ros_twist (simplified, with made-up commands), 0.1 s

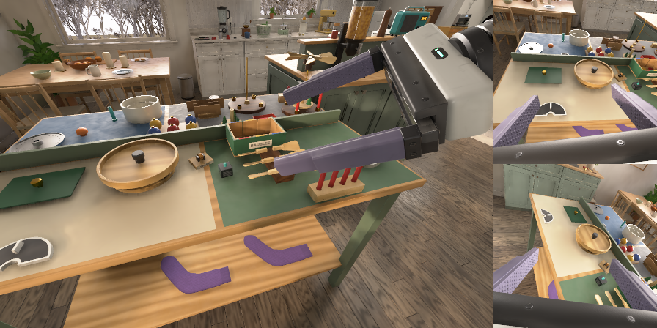R 410 -30 321, 21 85 -49, 97 -10 24, 128. L 203 417 342, 84 19 -51, 35 -91 23, 128. Base. Head 5 38. Camera 156 8 449, 79 7 -61, 9 -100 0

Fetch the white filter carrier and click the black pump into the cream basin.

right_twist: {linear: {x: 0.000, y: 0.000, z: 0.000}, angular: {x: 0.00, y: 0.00, z: 0.00}}
right_gripper: {position: 0.128}
left_twist: {linear: {x: 0.000, y: 0.000, z: 0.000}, angular: {x: 0.00, y: 0.00, z: 0.00}}
left_gripper: {position: 0.128}
cmd_vel: {linear: {x: 0.061, y: 0.000}, angular: {z: -0.15}}
head: {pan: 0.00, tilt: 0.00}
